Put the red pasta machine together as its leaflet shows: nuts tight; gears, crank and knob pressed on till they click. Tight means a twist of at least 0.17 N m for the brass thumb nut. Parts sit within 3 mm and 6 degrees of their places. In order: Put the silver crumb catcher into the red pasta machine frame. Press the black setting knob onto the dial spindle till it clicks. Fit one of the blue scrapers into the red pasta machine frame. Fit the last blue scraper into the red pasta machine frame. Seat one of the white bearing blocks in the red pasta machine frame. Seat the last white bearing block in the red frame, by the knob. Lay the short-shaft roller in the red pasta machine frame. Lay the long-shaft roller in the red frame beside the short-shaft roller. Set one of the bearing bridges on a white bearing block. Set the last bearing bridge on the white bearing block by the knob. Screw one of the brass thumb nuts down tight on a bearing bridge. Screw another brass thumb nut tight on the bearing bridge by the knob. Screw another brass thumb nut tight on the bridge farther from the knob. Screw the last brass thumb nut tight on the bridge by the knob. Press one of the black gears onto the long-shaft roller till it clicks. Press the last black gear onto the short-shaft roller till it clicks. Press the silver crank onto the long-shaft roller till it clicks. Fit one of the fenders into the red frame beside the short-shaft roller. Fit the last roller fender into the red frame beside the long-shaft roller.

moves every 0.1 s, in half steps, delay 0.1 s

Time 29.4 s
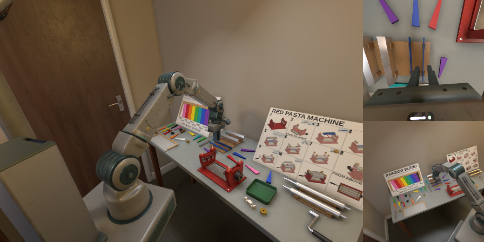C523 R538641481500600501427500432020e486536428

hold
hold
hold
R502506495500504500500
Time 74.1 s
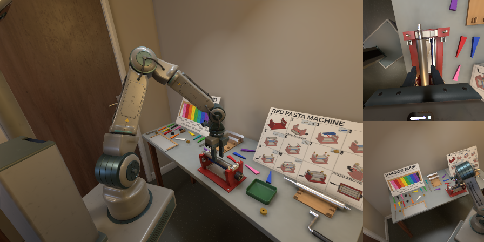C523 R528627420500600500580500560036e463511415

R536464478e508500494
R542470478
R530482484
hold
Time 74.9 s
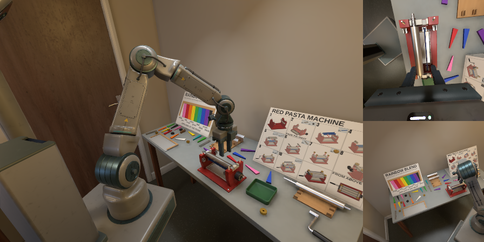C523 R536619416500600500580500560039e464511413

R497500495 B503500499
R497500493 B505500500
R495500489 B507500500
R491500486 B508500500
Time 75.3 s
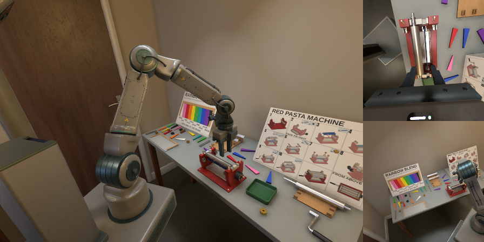C523 R537619415500600500580500560039e465510414

R491500482 B510500499
R492500477 B512500499
R490500474 B514500499
R487500473 B514500499
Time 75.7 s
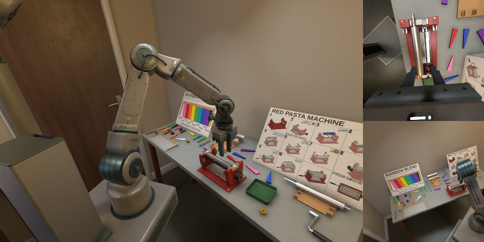C523 R536619416500600500580500560039e466509415

R486500471 B515500499
R485500469 B516500500
R486500471 B517500500
R486500471 B517500500
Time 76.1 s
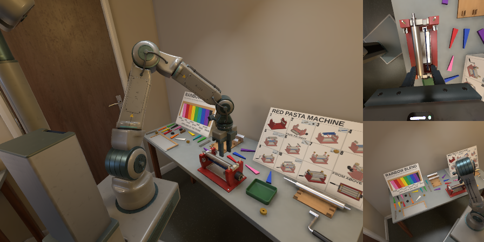C523 R536619415500600500580500560039e467507417

R485498469 B518500500
R486500467 B518500500
R487500468 B517500500
R486500471 B516500500
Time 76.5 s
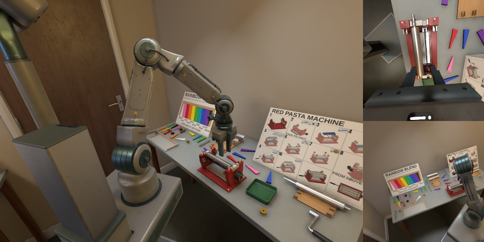C523 R536619416500600500580500560039e469504420

R487500473 B515500500
R488500475 B514500500
R489500477 B513500500
R490498478 B512500501
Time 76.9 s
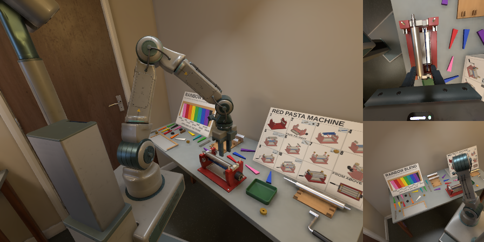C523 R536619416500600500580500560039e471503422

R491500482 B510500501
R493500486 B508500501
R495500489 B506500500
R497500493 B504500500
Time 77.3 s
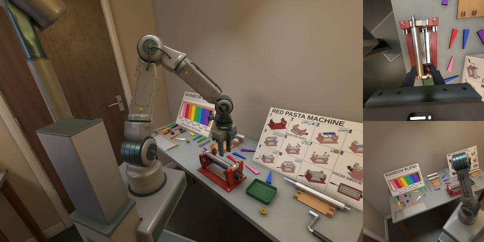C523 R536619416500600500580500560039e472502424

hold
hold
hold
hold
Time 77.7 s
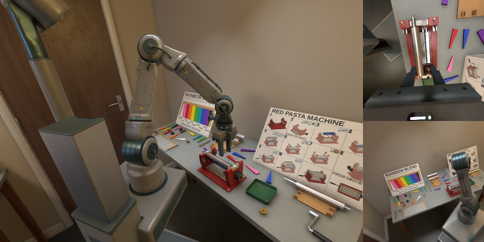C523 R536619416500600500580500560039e472501424

R520496491
R542494478
R576494459
R603494447
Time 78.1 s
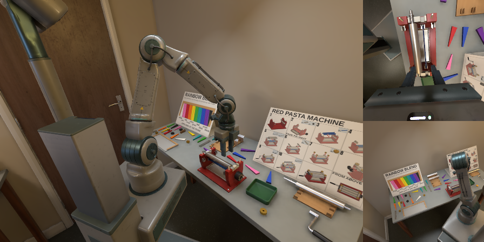C523 R540619414500600500580500560039e475503425

R619500439
R622506435
R620514436
R620518436
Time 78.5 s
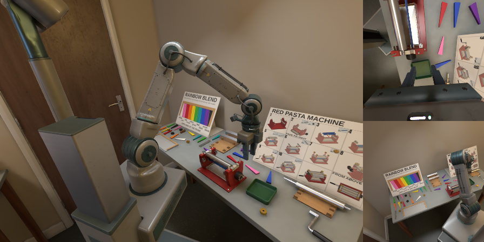C523 R563619403500600500580500560039e494512427

R620524436
R619528439
R618534440
R616542441e592596452
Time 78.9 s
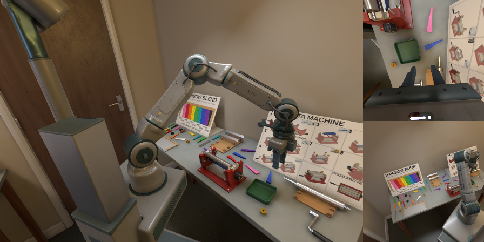C523 R584622391499600500580501560039e515526421

R608554444e586604448
R597562452
R570560465
R543550479
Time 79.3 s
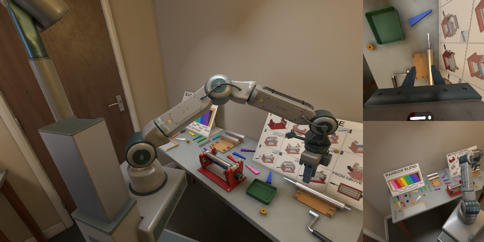C523 R609634379499600500580501560039e533547410

R519530493
R508512498
R503500501
hold
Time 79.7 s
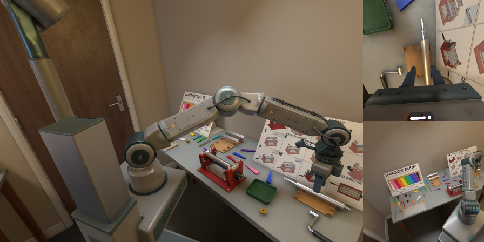C523 R615641376500600500580500560039e537555406

hold
hold
hold
R503508501
R506518504
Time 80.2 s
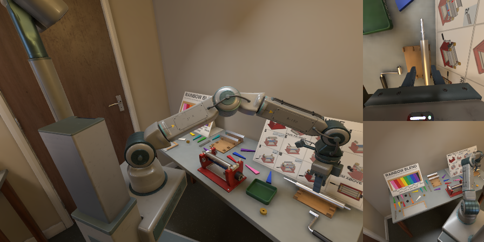C523 R615641376500600500580500560039e537555406

R507532506
R507540506
R504538503
R503530501
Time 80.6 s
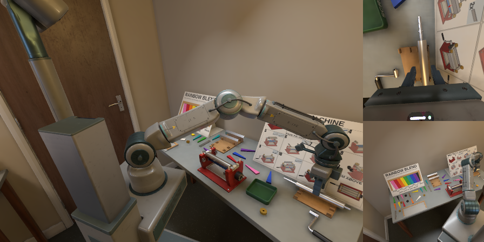C523 R616646377500600500580500560039e539559405

R500516500
hold
hold
R500500500
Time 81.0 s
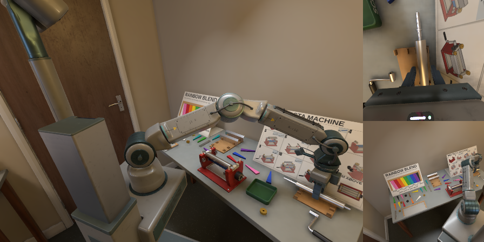C523 R617650377500600500580500560039e539561405

hold
hold
R500500500500500500461
hold
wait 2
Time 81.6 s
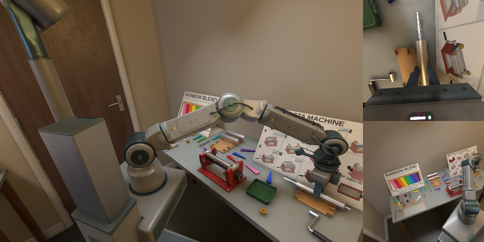C523 R617650377500600500580500560024e539561405

R500490500
R500476500
R495462503498500501500
R487456506
R469442519494500507500
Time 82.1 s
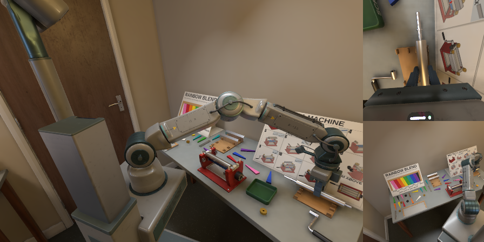C523 R616647377500600500580500560024e539559406

R441426535491500513500
R415416549487500519500
R397422558484500523500e443434585
R389432564482500526500
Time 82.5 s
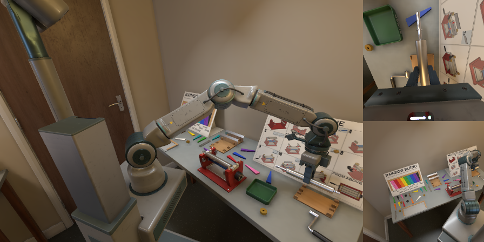C523 R606634383492600494580510560024e532547415

R384440568482500526500
R380446568480500527500
R377452567480500527500
R376460570481500529500
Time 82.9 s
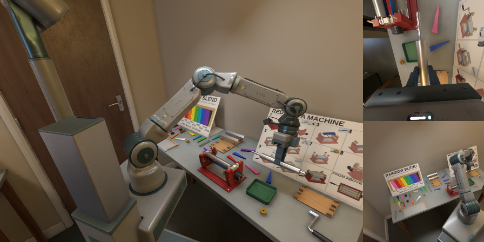C523 R583622396476595481576531557024e518536432

R376466570481500529500e428478567
R376476570479502530500
R375486573479502530500
R380506570480500527500
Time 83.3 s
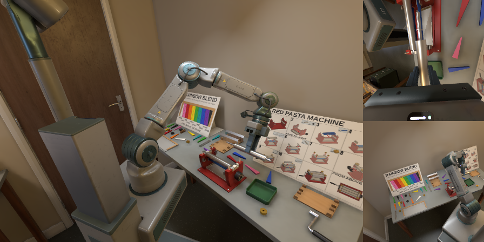C523 R558615410458585469568552551024e503531445

R392528562483500526500
R417544548487500519500
R450546530491500513500
R477534513
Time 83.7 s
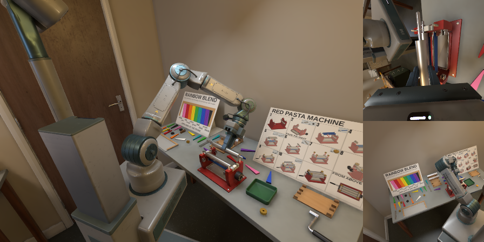C523 R537619421446574460559567544024e494532455

R491518504
R498504501
hold
hold
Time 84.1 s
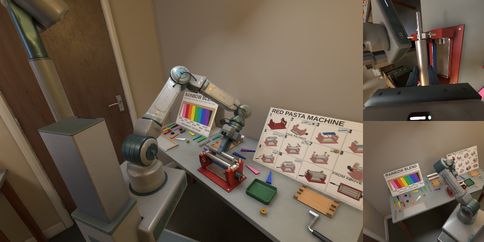C523 R533625424444571458557570543024e494535458

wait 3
R500502500
R500506500499500503500
R501512502499498503500
R503518501498498501500
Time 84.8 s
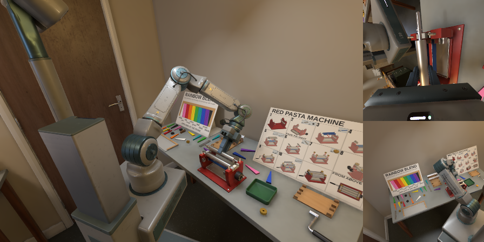C523 R533625424444571458557570543024e494536458

R502522499498498501500
R500522500
R500518500
R500512500
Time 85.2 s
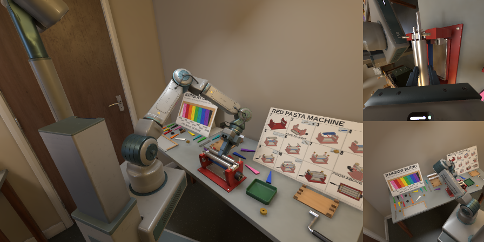C523 R533630424443570457555572543024e496539459

hold
hold
R500502500500500500510
R500502500500500500508
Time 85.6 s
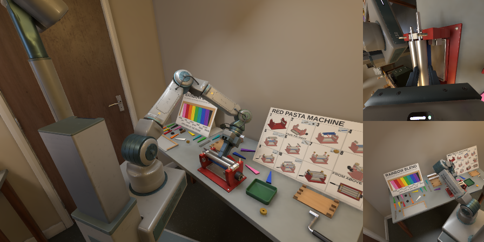C523 R533631424443570456555572542024e496540460

hold
hold
hold
hold
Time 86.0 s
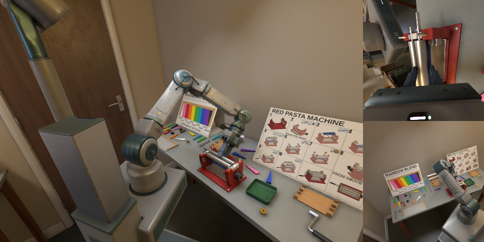C523 R533632424443570456555572542032e496540460

R506494504
R512486507
R519476513
R521472517502500499500
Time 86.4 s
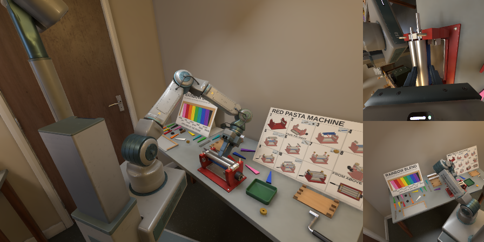C523 R534630425443570456555572542032e496540459

R518474525503500496500
R512480539504500494500e485494505
R504484573510498484500e464484513
R496488608517500476540
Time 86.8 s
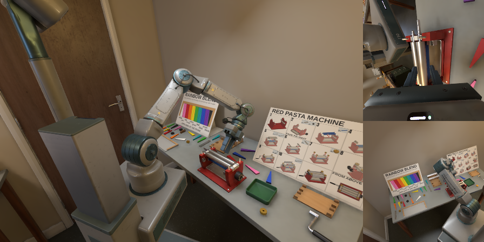C523 R538626428444571457557570543032e496538459

R482498630523500469540
R472512637527498467540
R466522638528498465540
R462530635528500465540
